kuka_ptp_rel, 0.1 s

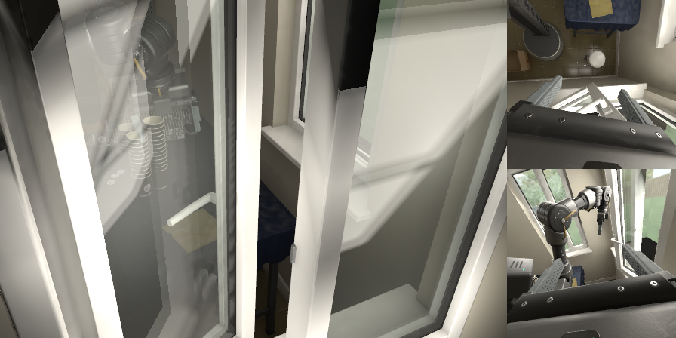R joints 107 25 -22 119 -65 15 -45, 315 -18 1634, 3 99 -10, 100 -3 -3, 110. L joints 164 -7 134 84 4 93 126, 381 475 1523, -23 17 -96, 25 96 12, 104. Torso joints 852. Camera 1218 251 1950, -76 38 -52, 44 90 2

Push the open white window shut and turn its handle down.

R: PTP_REL {A1 0.05, A2 0.02, A3 0.00, A4 -0.17, A5 -0.02, A6 0.08, A7 -0.09}
L: PTP_REL {A1 0.05, A2 0.49, A3 -0.74, A4 -0.55, A5 5.75, A6 0.30, A7 4.97}
